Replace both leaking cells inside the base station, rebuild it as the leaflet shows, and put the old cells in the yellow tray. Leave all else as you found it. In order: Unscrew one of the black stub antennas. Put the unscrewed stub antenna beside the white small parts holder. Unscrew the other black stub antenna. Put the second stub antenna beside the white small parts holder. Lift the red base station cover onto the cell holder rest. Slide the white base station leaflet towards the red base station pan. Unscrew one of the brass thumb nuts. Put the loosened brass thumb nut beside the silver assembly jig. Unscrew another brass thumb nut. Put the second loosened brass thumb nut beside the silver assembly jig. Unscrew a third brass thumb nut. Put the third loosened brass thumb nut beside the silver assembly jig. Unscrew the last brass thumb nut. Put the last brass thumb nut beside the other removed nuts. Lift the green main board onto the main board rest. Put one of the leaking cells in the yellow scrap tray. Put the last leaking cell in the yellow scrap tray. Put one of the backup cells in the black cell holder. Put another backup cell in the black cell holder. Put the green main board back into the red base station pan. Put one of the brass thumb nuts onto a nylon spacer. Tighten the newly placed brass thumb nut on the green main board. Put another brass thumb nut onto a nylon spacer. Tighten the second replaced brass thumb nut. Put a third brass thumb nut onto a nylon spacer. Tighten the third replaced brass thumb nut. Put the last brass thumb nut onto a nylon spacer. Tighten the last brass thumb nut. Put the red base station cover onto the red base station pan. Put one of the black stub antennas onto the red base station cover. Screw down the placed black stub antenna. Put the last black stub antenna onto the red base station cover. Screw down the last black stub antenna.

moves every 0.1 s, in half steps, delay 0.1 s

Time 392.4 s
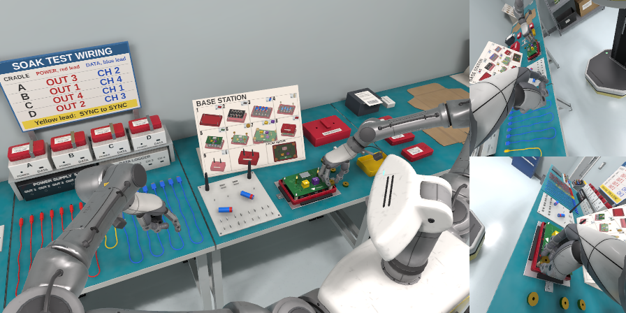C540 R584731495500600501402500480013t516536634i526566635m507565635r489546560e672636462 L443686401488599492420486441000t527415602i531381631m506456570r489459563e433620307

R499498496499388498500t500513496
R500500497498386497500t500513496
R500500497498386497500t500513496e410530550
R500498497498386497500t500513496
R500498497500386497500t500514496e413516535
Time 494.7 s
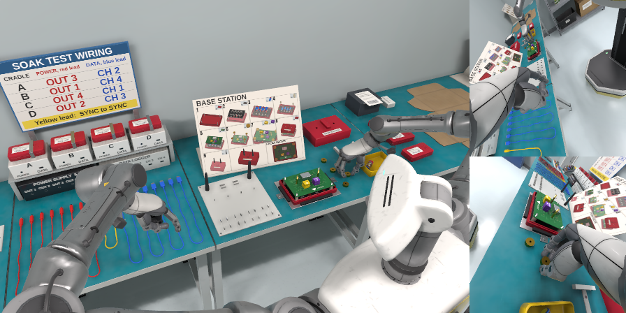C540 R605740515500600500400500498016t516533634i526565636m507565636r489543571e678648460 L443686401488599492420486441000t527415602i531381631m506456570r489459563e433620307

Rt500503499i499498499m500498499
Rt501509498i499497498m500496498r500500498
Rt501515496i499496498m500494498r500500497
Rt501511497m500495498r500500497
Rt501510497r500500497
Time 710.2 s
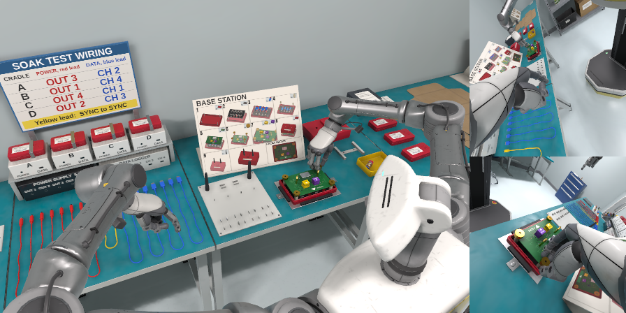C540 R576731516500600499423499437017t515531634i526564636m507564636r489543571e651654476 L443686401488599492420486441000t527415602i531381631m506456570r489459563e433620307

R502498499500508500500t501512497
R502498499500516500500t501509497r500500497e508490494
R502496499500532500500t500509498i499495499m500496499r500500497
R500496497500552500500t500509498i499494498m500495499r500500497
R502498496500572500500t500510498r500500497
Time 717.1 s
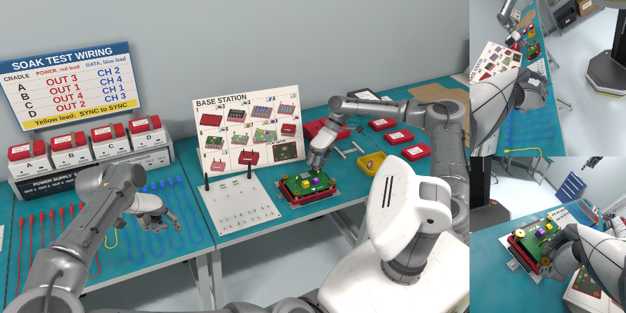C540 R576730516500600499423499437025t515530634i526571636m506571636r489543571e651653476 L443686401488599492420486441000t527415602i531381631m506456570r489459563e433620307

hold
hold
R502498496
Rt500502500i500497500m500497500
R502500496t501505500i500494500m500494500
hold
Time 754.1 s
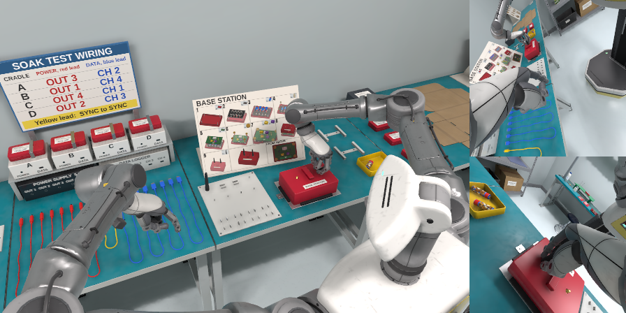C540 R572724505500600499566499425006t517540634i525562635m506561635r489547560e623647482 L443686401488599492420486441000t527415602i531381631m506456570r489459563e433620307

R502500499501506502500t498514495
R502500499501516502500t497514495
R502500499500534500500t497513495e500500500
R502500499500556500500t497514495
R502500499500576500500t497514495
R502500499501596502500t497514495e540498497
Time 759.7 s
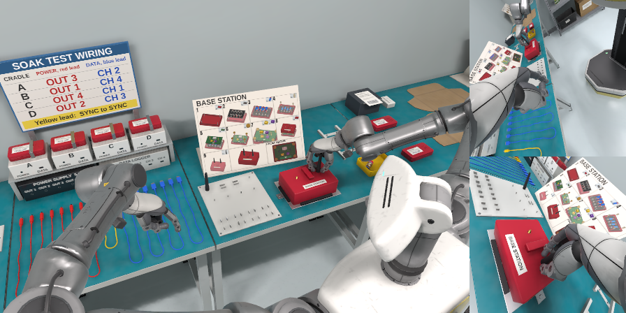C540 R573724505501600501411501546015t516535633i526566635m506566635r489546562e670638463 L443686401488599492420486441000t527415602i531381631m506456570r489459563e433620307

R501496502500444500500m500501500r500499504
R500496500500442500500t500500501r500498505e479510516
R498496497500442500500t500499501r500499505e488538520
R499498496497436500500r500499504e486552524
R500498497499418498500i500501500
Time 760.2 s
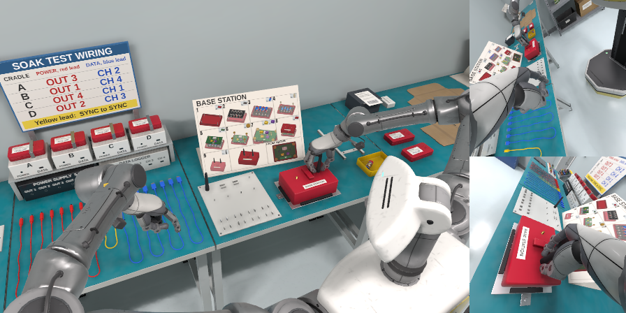C540 R573724505500600501401500490016t516534634i526566635m506567635r489544569e665639467 L443686401488599492420486441000t527415602i531381631m506456570r489459563e433620307

R500498497497398500500m501501501r500500502
R499498496497388500500r500500501
R499498496497386500500
R500500497498384497500e396536542
R502500499499384496500
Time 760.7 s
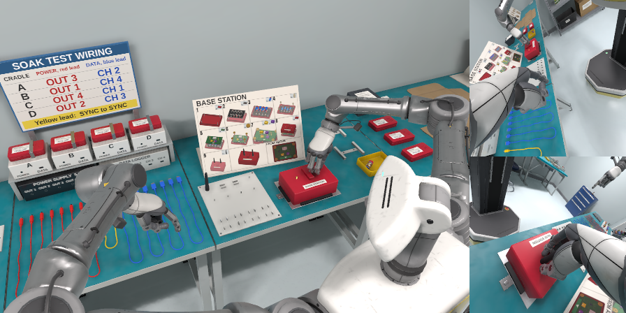C540 R572724505498600500452499412017t516534634i526567635m507567636r489544571e647650477 L443686401488599492420486441000t527415602i531381631m506456570r489459563e433620307

R500498497502384496500e394512529
R500498497502384496500
R502498499501386494500e417506514
R503498498501390494500e433498509
R503496498502416496500e454482503
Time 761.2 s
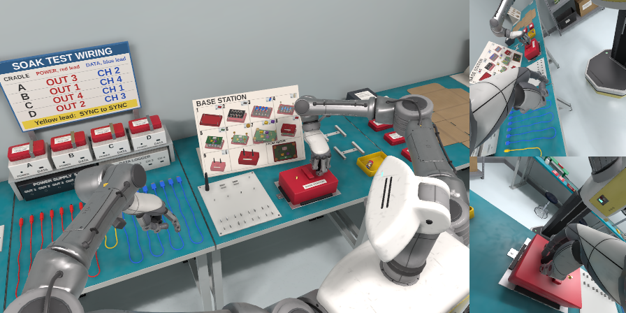C540 R572724505498600499550500413017t516534634i526567635m507568636r489544571e628652482 L443686401488599492420486441000t527415602i531381631m506456570r489459563e433620307

R505494496502446496500
R505496496502474496500
R505498496500490497500
R503500500
hold
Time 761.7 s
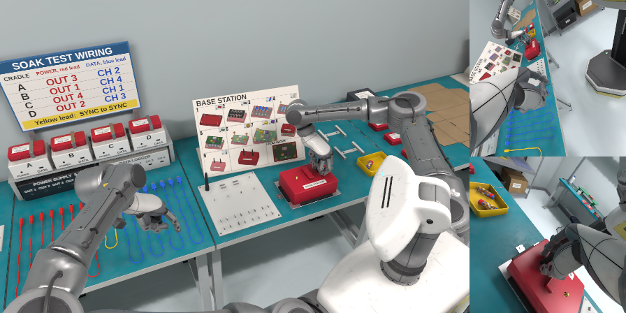C540 R573724505500600499570499429018t516534634i526567635m507568636r489544571e625650482 L443686401488599492420486441000t527415602i531381631m506456570r489459563e433620307

Rt500502500m500497500
Rt501505500i500496501m500494500
R503498500t501505500
Rt500501500i500495500m500494500
R503500500501502502500t500500499i500494499m500499499
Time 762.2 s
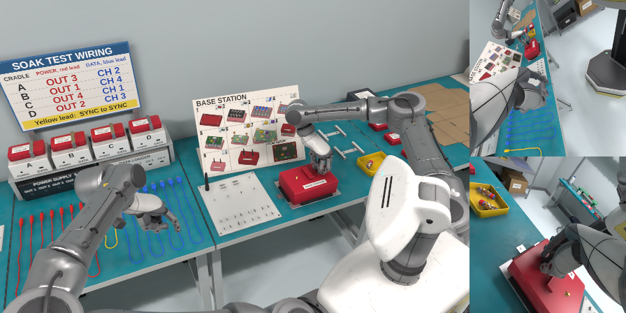C540 R573724505500600499570499429011t516536635i526563636m507563636r489544571e625650482 L443686401488599492420486441000t527415602i531381631m506456570r489459563e433620307

Ri500494500
Ri500495500
R502498499t501507499i499499499m499495499
R502498499500504500500t501511498i498497498m499493498r500500497
R502498499500512500500t501510498
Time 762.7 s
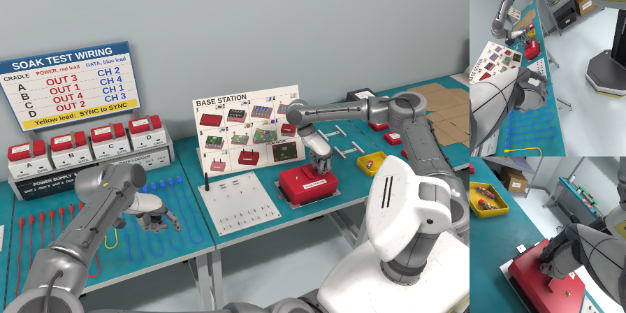C540 R573724505500600500569500428008t516536634i526560636m507562636r489544571e625650482 L443686401488599492420486441000t527415602i531381631m506456570r489459563e433620307

R502498499500526500500t501511497i499495498m500493497r500500497
R502498499500546500500t500510497r500500497e503500500
R502498499500564500500t500510497r500500497
R502498499500588500500t500511496r500500497e529494495
R502498499500606500500t500512496m499491496r500501497
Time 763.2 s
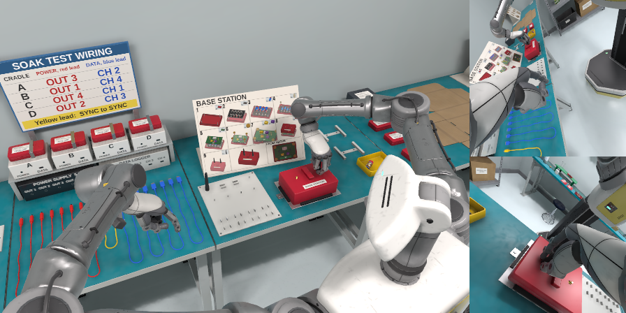C540 R573724505500600500528500404007t516538634i526560635m507562636r489544565e629649481 L443686401488599492420486441000t527415602i531381631m506456570r489459563e433620307

R502498499501614502500t500514496i498494498r500501497
R504498499500614503500t500514495m499490495r500501497e581484480
R503498498500614503500t500514495i498493497m500491496
R502498499501616502500t500513495r500501498
R502498499501616502500t500513496e589468459
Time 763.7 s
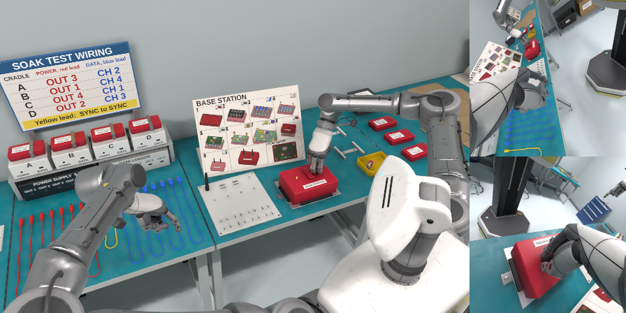C540 R573724505501600500432501426006t517538634i526560635m507561635r489545561e651644475 L443686401488599492420486441000t527415602i531381631m506456570r489459563e433620307

R503498500502614503500t500513495r500502499
R503498500502602503500t499513496
R503498500502588503500t499513496e540460467
R504498502501580502500t499513496
R503496500501570502500t499513496e511460479
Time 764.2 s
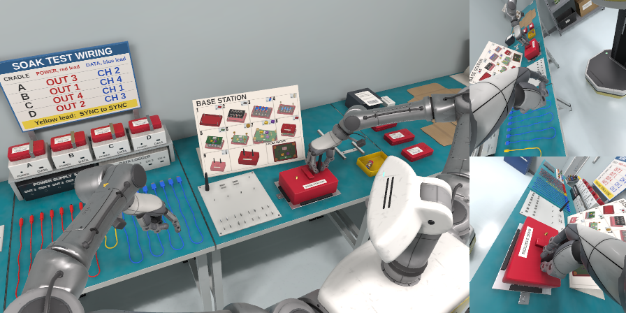C540 R573724505501600500400501498006t517539634i526561635m507561635r489547560e664636467 L443686401488599492420486441000t527415602i531381631m506456570r489459563e433620307

R502498499502560503500t499512496e516488485
R500498497502554503500t499512496e528524491
R500498497501558502500t499513495e532548496
R502498499501574502500t499513495e528562501
R502498499501590502500t499513495
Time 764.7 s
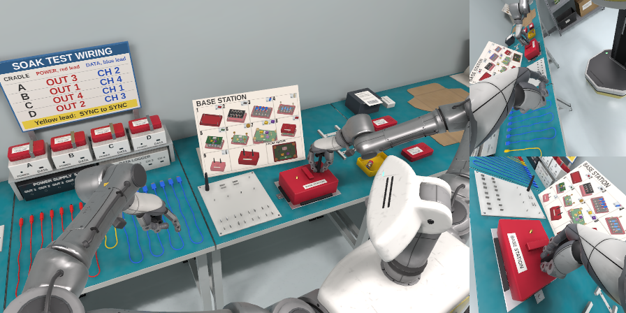C540 R573724505501600500419501558006t517538634i526561635m507560635r489547560e671640463 L443686401488599492420486441000t527415602i531381631m506456570r489459563e433620307

R502498499501604502500t498513496
R499498498501610502500t498513496
R500496500503614500500t498514496i498493498
R500496500502614499500t498514495e402516553
R499496498500598497500t498515495i499494498m499493496
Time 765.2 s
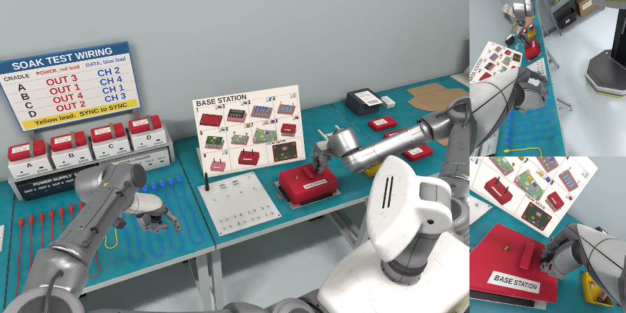C540 R573724505499600500503500600006t516537634i526560635m507559635r489547560e659647472 L443686401488599492420486441000t527415602i531381631m506456570r489459563e433620307

R500496497500576497500t498515495i499495498
R500496497500546497500t498515495m500494497
R502496499499520498500t498515495
Rt498515495
Rt498515495
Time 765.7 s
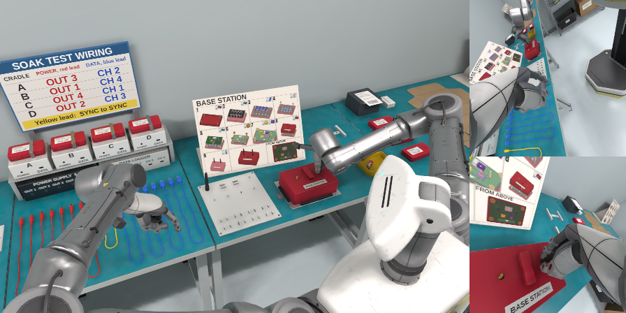C540 R573724505500600500540500591006t516537634i526560635m507559635r489547560e649649477 L443686401488599492420486441000t527415602i531381631m506456570r489459563e433620307

Rt498514495i499496498
Rt499506498i499498499m500498499
R499498498500498500500t500499500i500500501m500501500
R499498498500492500500i500501500e502492499
R500498497499484498500m500501500
R502498499499454498500t500499500i500501500
R502498499498416501500i500502500m500502500
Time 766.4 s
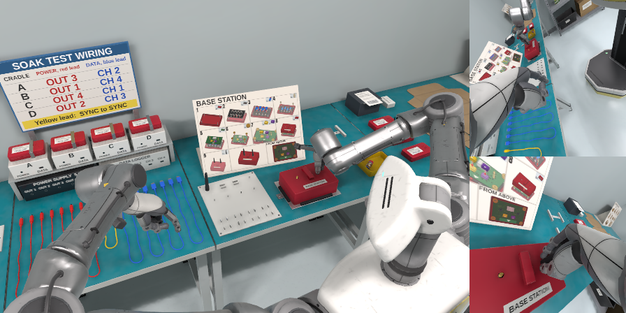C540 R573724505501600500532499595009t516535634i526561635m507561635r489547560e652647475 L443686401488599492420486441000t527415602i531381631m506456570r489459563e433620307

R503498498498392501500t499496500i500504500m500504500e590490456
R505500496500386503500m500504499
R503500498500386503500t500498500i500503500r500499501
R502500499500388503500t500501500i500502500m500503500r500498505e547478463
R502498499500402503500t500502500i500502500r500497507
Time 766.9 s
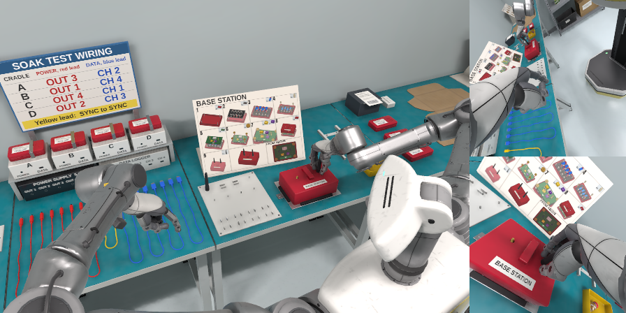C540 R573724505502600500441501581018t515532634i526565635m507566635r489546561e671643464 L443686401488599492420486441000t527415602i531381631m506456570r489459563e433620307

R502496499498420504500r500497507e501464489
R502496499498432504500r500499506
R501494502500436503500t500501500
R501496502500438500500
R500498500500438500500r500500501e475508520
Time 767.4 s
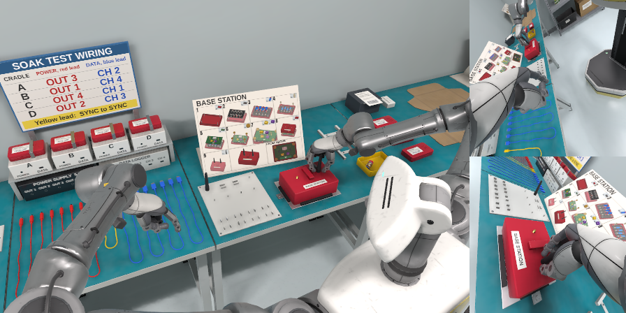C540 R573724505500600501405500531018t516533634i526567635m507567635r489544570e670637463 L443686401488599492420486441000t527415602i531381631m506456570r489459563e433620307

R498498497497438500500e484538522
R499498496497430500500
R499498496497412500500
R498496497497394500500
R498496497497386500500
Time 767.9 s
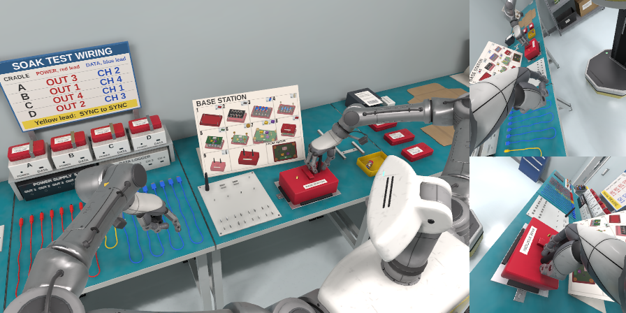C540 R573724505500600501408500460017t516534634i526567635m507567635r489544571e660646471 L443686401488599492420486441000t527415602i531381631m506456570r489459563e433620307

R498498497497384500500
R499500496498384497500e393532542
R499498496498384497500e390518535
R499496496500386497500e395506528
R500498497500386497500
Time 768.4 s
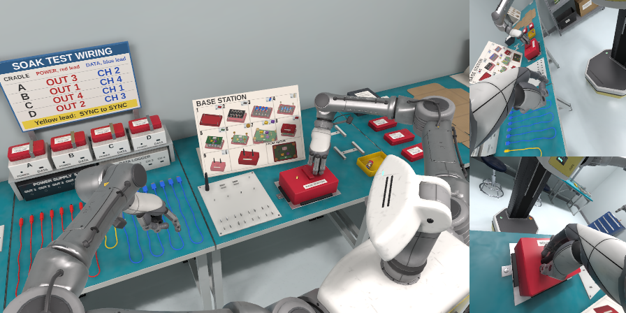C540 R573724505498600500488500401017t516534634i526567635m507567635r489544571e637652480 L443686401488599492420485441000t527415602i531381631m506456570r489459563e433620307

R500498497502384496500e420502514
R499498498502396496500e431484508
R499498498502424496500
R500498497500454497500
R503500498500480497500
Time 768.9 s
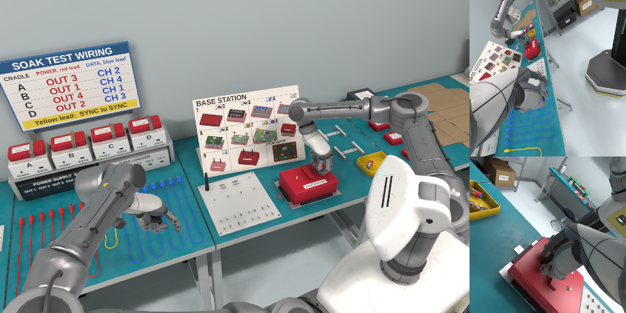C540 R573724505499600500566500425017t516534634i526567635m507567635r489544571e626650482 L443686401488599492420486441000t527415602i531381631m506456570r489459563e433620307

hold
R502500499
R500498497500500500500
Rt500503500i499498500m500498500
R500496497t501505500i499495500m500496500
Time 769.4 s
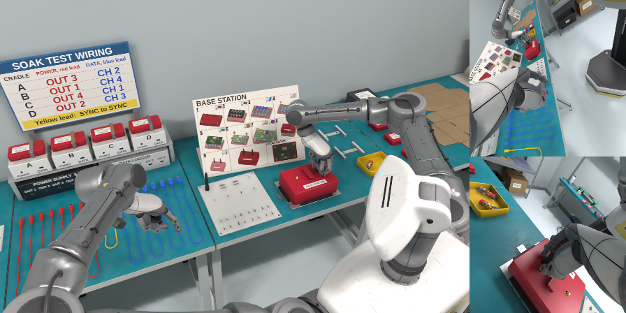C540 R573724505500600499570500429017t516534634i526567635m507567635r489544571e625650482 L443686401488599492420486441000t527415602i531381631m506456570r489459563e433620307

Rt501505500m500496500
Rt500500499i500495500m500496500
R502498496500502500500t500499500i501500500m500496500
Rm500495500
R502498499i500501500m500495500
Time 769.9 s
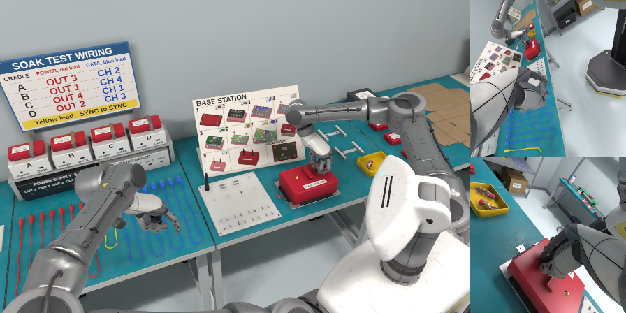C540 R573724505500600499569500428011t516535635i526563636m507561635r489544571e625650482 L443686401488599492420486441000t527415602i531381631m506456570r489459563e433620307

Rt500503500i499499500m500499500
R502500499500506500500t501507498i499496499m500498498r500500499
R502500499500516500500t501509498i499495499m500497498r500500497
R503500500500532500500t501509497i499495498m500496498
R503498500500550500500t501510497i499495498r500500497e509500498
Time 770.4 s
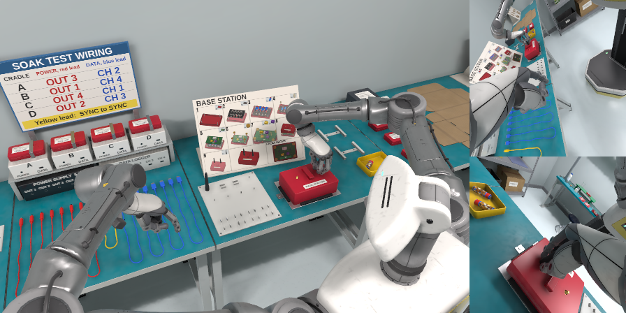C540 R572724505500600499564499423008t516537635i526562636m507559635r489544569e626651482 L443686401488599492420486441000t527415602i531381631m506456570r489459563e433620307

R504498499500572500500t501512496i499494498m499496498r500500497
R504498499501594502500t501513496i499494498m499496498r500500497e539494495
R503498498501610502500t501515495i499493497m499495497r500500497
R503498498500614503500t501515495i498492497m500496498r500501497e573486484
R503498498500616503500t501515495r500501497
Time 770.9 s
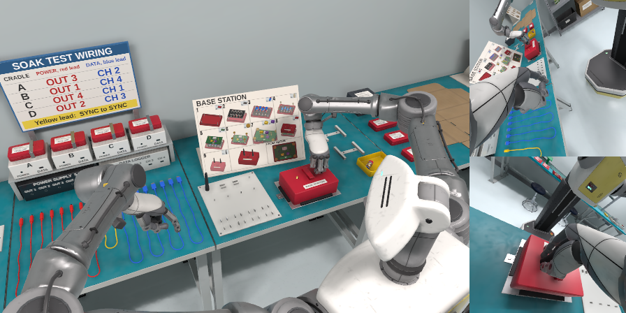C540 R572724505500600501502501400006t516537634i526562635m506557634r489544565e634649481 L443686401488599492420486441000t527415602i531381631m506456570r489459563e433620307

R503496498498616501500t501515495m500498499r500501497
R503498498500616503500t501515495r500501498e590472463
R503498498500616503500t501515495
R502498496501610502500t500515495r500502499
R502498496501596502500t500514495
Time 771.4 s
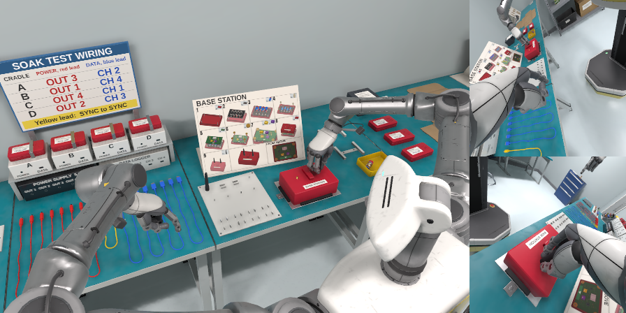C540 R573724505501600500415501447005t517538634i526562635m506557634r489545561e656642472 L443686401488599492420486441000t527415602i531381631m506456570r489459563e433620307

R500498497502582503500t500514495e534456469
R500498497502574503500t500514495m500498500
R500496497502566503500t500514495i498491497
R498498494502560503500t500514496
R498498494501556502500t500514496e525530493
